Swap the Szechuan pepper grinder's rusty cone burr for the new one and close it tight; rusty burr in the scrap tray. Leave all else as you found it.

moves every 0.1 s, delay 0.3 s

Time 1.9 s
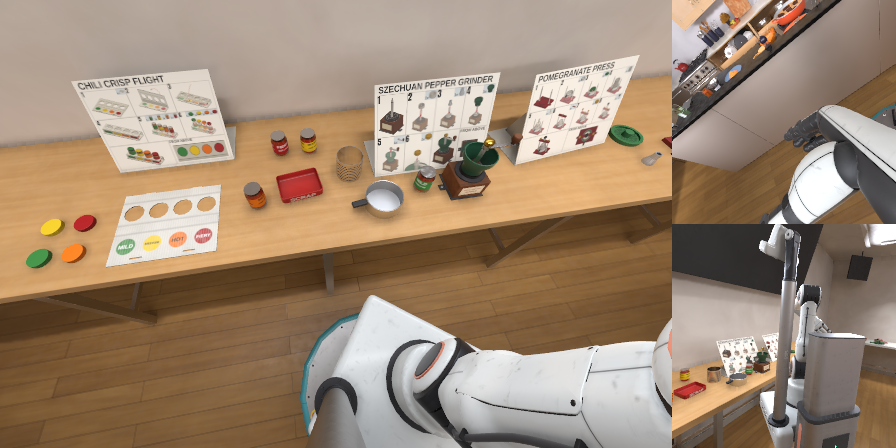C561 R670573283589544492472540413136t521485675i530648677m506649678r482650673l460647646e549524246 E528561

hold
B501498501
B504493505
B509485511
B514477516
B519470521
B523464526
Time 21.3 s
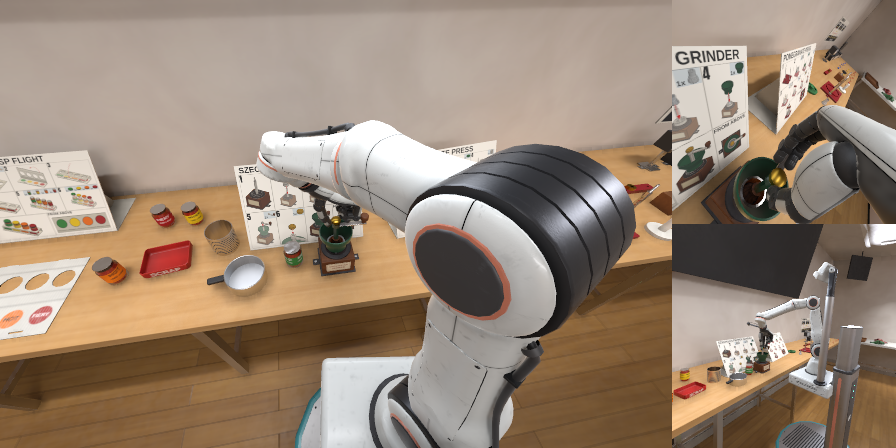C548 R498630377499600502597500525035t521538676i533594678m509595677r486557594l469556585e521532285 E499548

R500501500498554500500
R501501500499554500500
R501501499499554500500
R501500499499553501500
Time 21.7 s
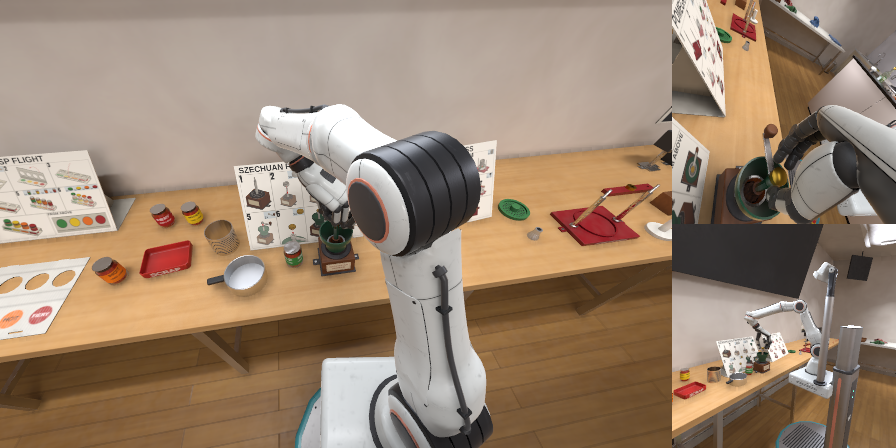C548 R498630376500600501589501455035t521538676i533594678m509595677r486557594l469556585e516539299 E499548

R501499499499551501500
R501498499500550501500
R501499499500547502500
R501498498500532502500
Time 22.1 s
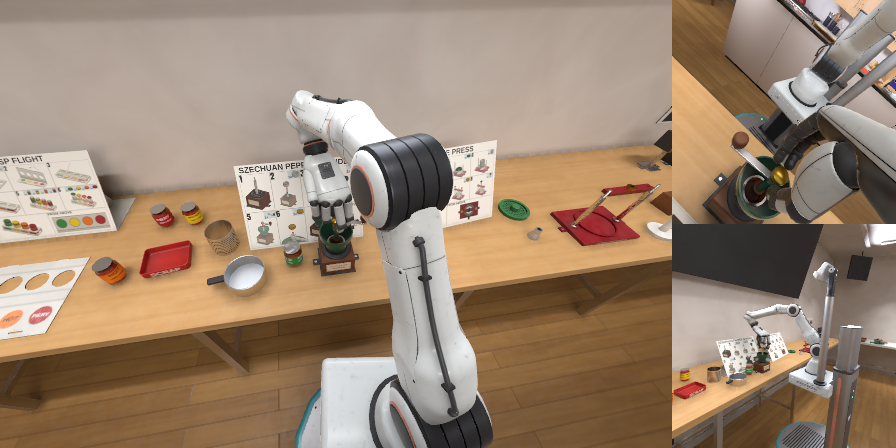C548 R498631376502600501519500402035t521538676i533594678m509595677r486557594l469556585e520546313 E499548

hold
R501498499501502502500
hold
Rt500501500i500498500m500499500
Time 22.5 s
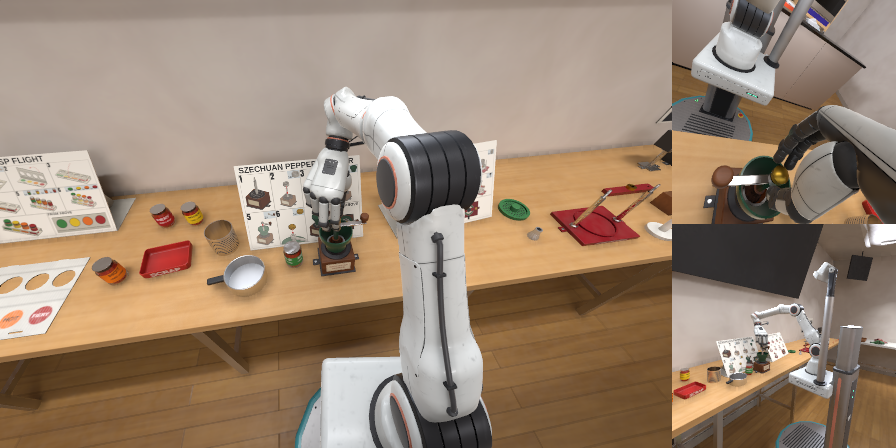C548 R498631376502600499463500407035t521538676i533594678m509595677r486557594l469556585e526544311 E499548

R500500499501500501500t500506500i500493500m500494500
R500501499501500502500t500511500i500489500m500489500
Rt500510500i500495500
Rt500498500i500495500m500495500
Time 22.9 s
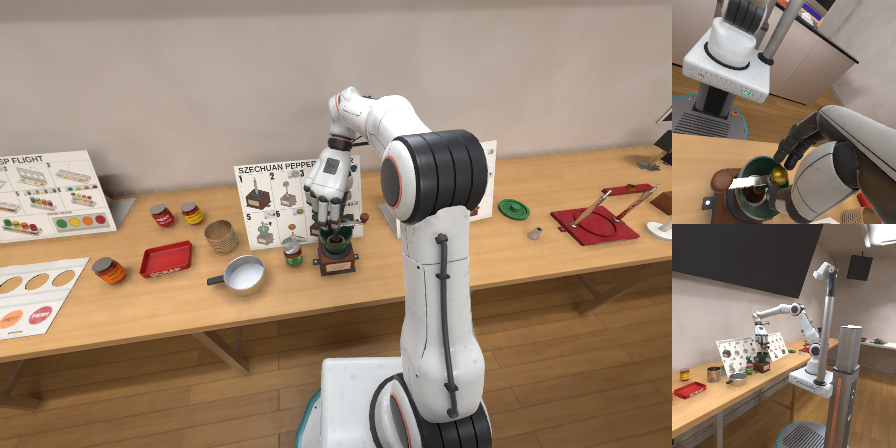C548 R498630376500600500463500407034t521538676i533593678m509594677r486557594l469556585e526544311 E499548

R501499500t501504499i500496499m499499499r500500499
R501499500500498500500t501510497i499493498m499497498r500500496l501500496
R502499501501484500500t502516496i498492497m499495497
R502500500501466500500t501516495i498490496m500494497r500500496l501501496
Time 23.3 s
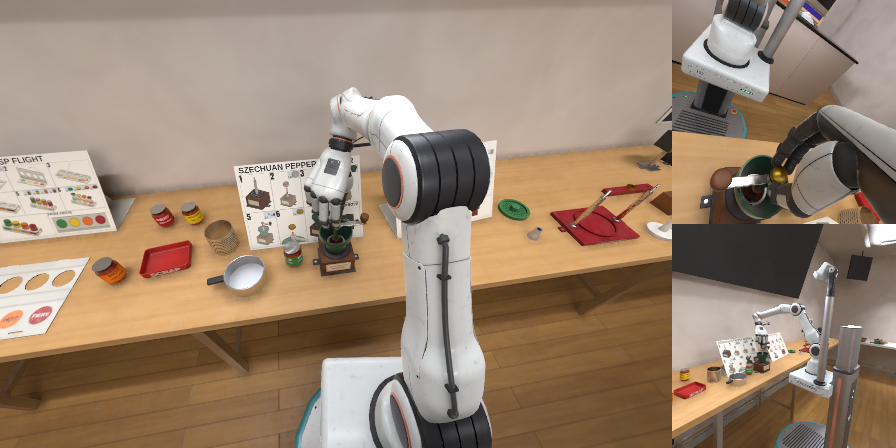C548 R498631376499600500463500407022t521543677i534586679m509586678r486557594l469556585e527544311 E499548

R501499500500455500500t502516495i498488496m500493497r500500496l501501496
R501499500500451499500r500500496
R502499500500449499500r500501496l501501497
R502499500500448499500r500501496l500501497
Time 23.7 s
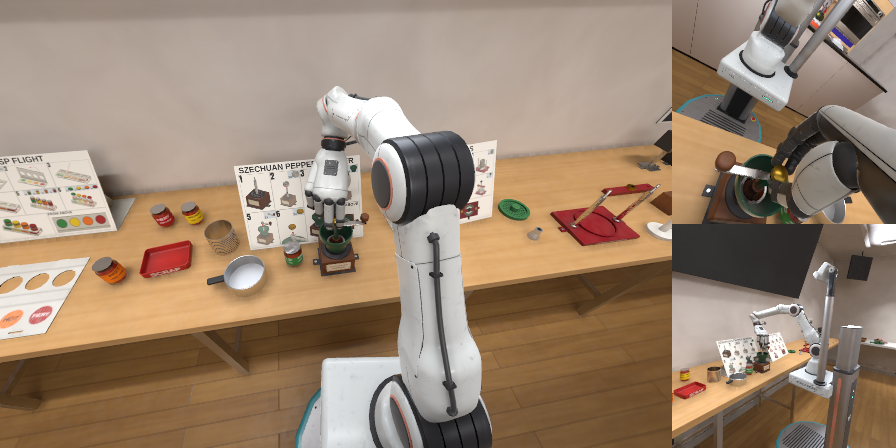C548 R498631377498600501496501400019t521546676i534587678m509585677r486557589l470556580e524545312 E499548

R503499500501449498500
R503499500501449498500r500501496l500501497
R503499501501449499500
R503499501501449499500
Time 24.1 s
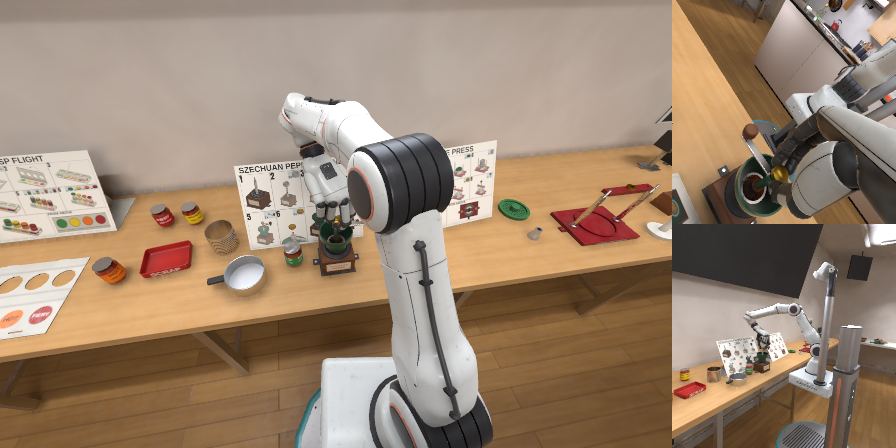C548 R498631377498600499574501432019t521545676i534586678m508585677r486557584l470558575e516543306 E499548

R503499501501449499500t503517495i498491497r499502498l500501498
R503498500501449500500
R503499500501449500500
R503499500501449500500t501518495i499494498r500502499
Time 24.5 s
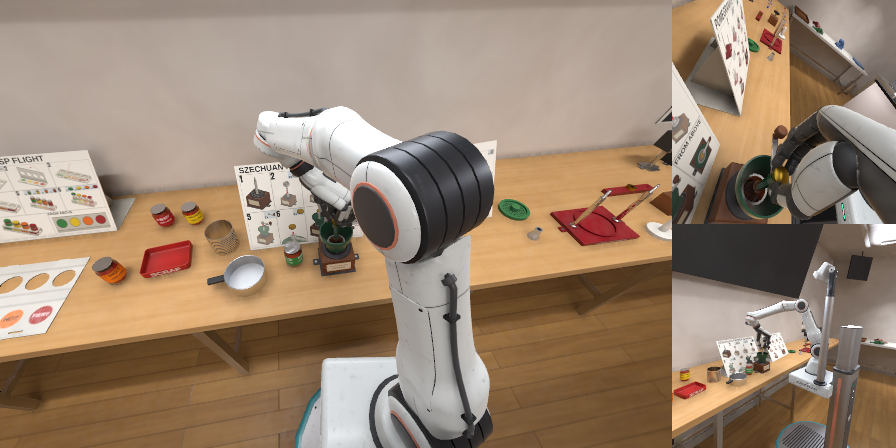C548 R498631377499600498600501494018t521544676i533583677m508584677r486558581l469559573e517536294 E499548

R503499500501450500500
R503499500501449501500
R503499500502454501500t499519495m500497499
R503499500502464501500
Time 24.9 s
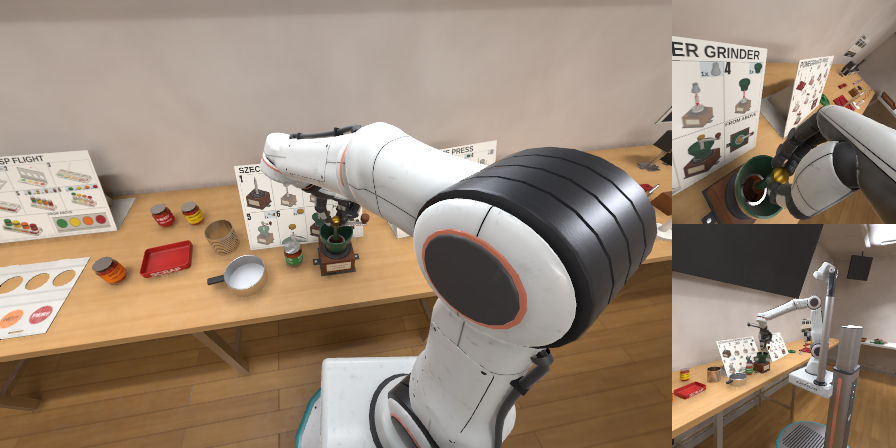C548 R498631377501600497569501572018t523544676i533583677m508583676r486561579l469560572e531528271 E499548

R503499500501469501500
R503500501501472502500
R503500501501477502500
R503499501501481501500
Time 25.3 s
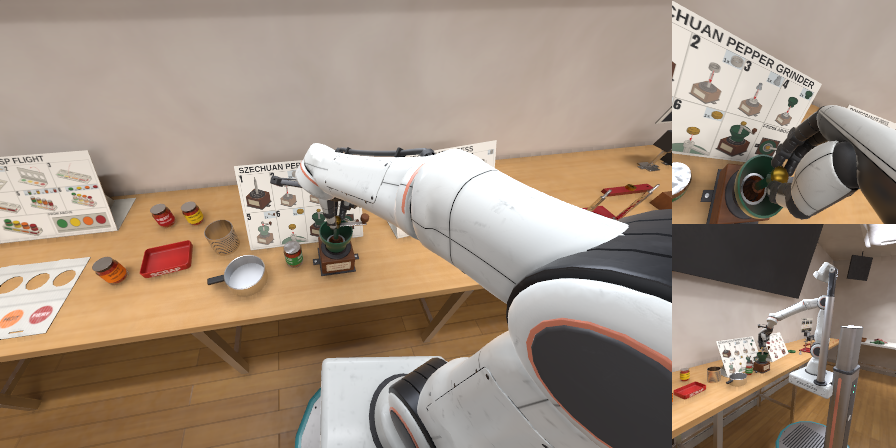C548 R497631377502600498516501599018t523544676i534584678m508584677r486561579l469560572e538528259 E499548

R503499501500482501500t497518494
R503500501500483501500
R503500502500483501500
R503499502500482501500
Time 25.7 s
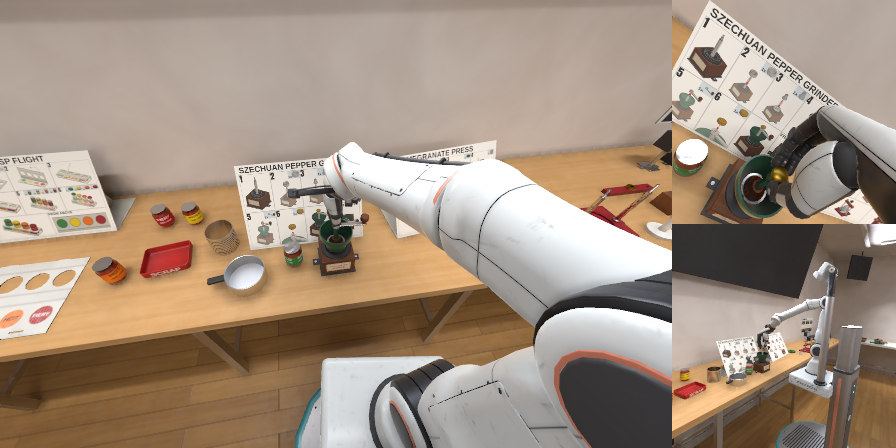C548 R498631377502600499487501599018t523545676i534584678m508584677r486561579l469560572e539528256 E499548

R502499502500482502500
R502499502500482502500
R502499502500482501500
R502499502500482501500t496517495m500495498
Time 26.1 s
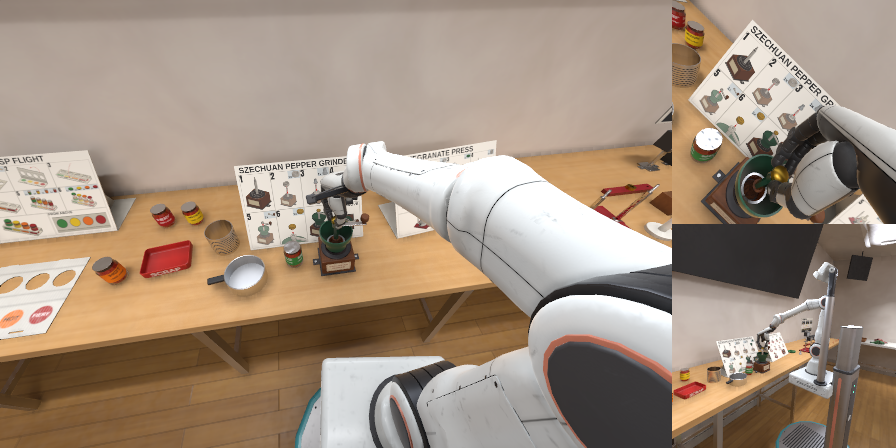C548 R498631377502600500458501591018t523545676i534584678m508584677r486561579l469560572e538528256 E499548

R502499502500482501500
R502498502500478501500
R502498503500474502500
R502498503499471502500
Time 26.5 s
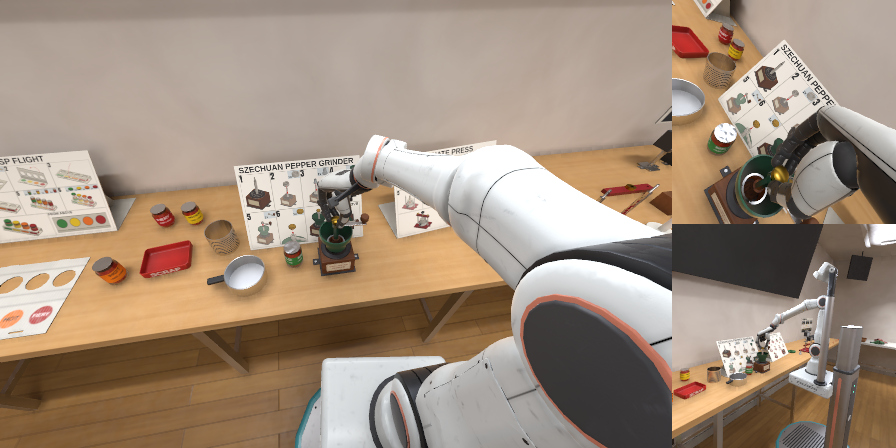C548 R498631377502600501435501576018t522545676i534584678m508584677r486561579l469560572e537528260 E499548

R501498503499468501500
R501498503500462501500
R501498503499457501500
R501498503499453501500
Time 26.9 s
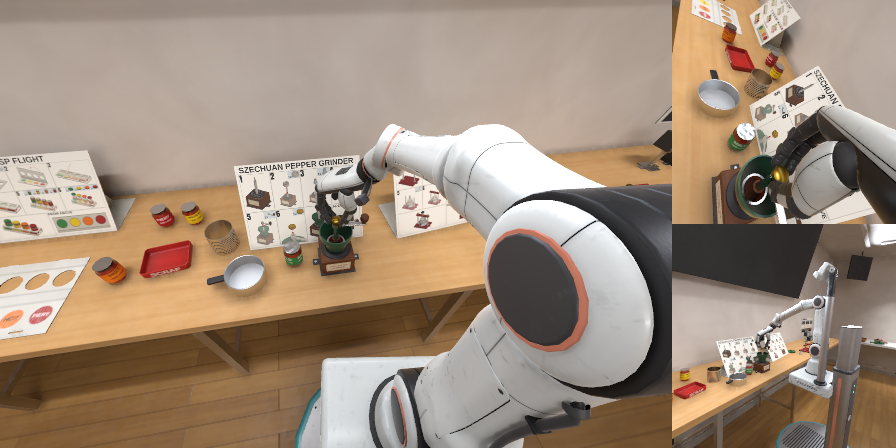C548 R498631377501600501412501547018t522545676i534585678m508585677r486561579l469560572e536528268 E499548

R500498503499450501500
R500498502498450500500
R500498502498454500500
R499498502498473500500
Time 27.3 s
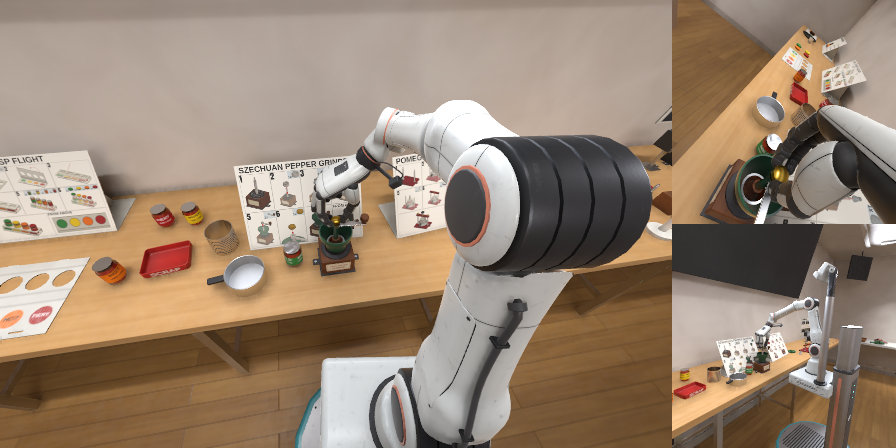C548 R498631377500600503402501482018t522546676i534585678m509585677r486561579l469560572e536531286 E499548

R499498502
Rt497515495i498490497m500493497
hold
Rt498510497i499493498m500495498
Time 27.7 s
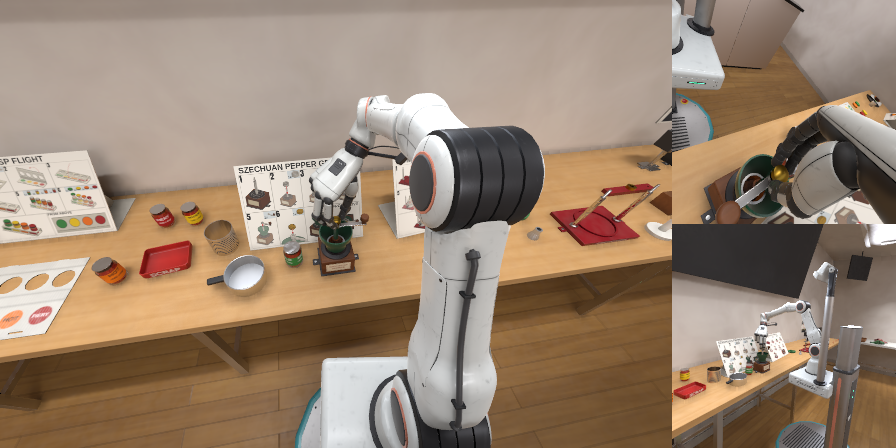C548 R498631377499600502425500434018t521547676i534586678m509586677r486561579l469560572e532538303 E499548

Rt499503499i500498499m500499499
R499497501500501500500t500499500i500501500m500501500
Rt500499500i499502500m500501500
R500498500500502500500t500498500i499502500m500502500
Rt500498500i499501500m500502500
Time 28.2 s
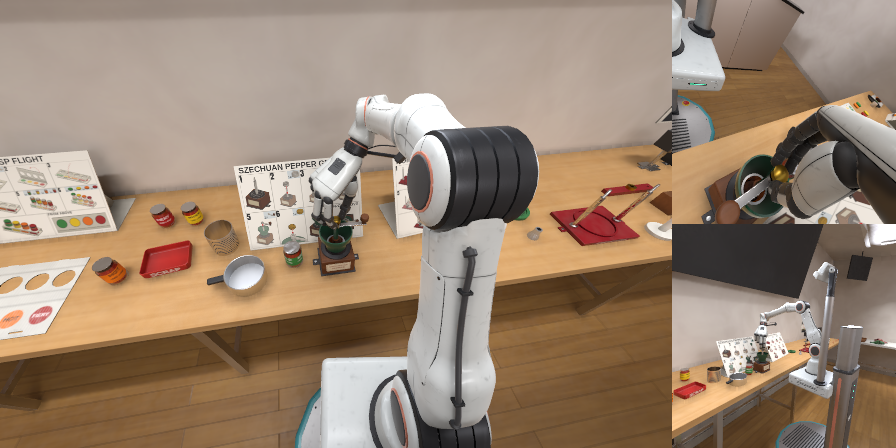C548 R498631377499600501424500435019t521546676i535586678m509587677r486561579l469560572e532538303 E499548

R500499499500507500500t500494500i500506499m500506500r500499502l500499502
R500499499500526500500i500506499m500506500r500498506l500499504
R501498499500543500500r500498505l501497508
R502498498501551500500i500501500r500498509l501498505
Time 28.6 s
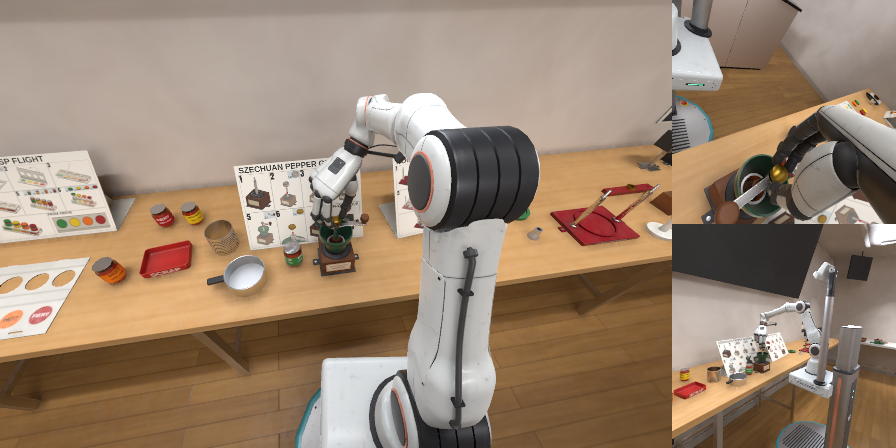C548 R498631377500600501421500439027t521542676i534591678m509590678r486561580l469559572e532538302 E499548

R501498498501552500500r500500506
R501498498502548501500r499501505l501498504
R501498498503543500500r500500503
R501499498502539500500l501499504
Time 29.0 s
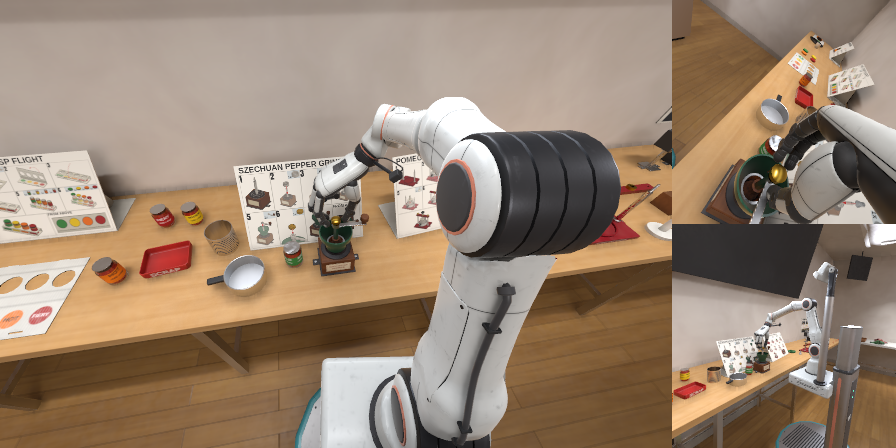C548 R498631377502600499400502505035t521538676i534595678m509594678r486558589l469557579e536531285 E499548

R500499498502532500500r500499502
R500499499502526500500r500499502l500501502
R500499499502524499500
R501499499501524499500
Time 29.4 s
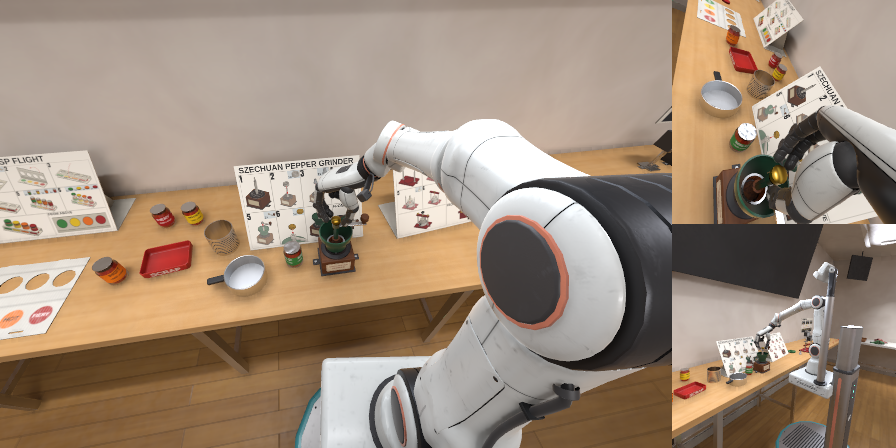C548 R498631377501600499417501555035t521538676i534595678m509594678r486558592l470555583e536528270 E499548

R501499498501522499500
R501499499501520500500
R500499499501518500500
R501500499501518499500
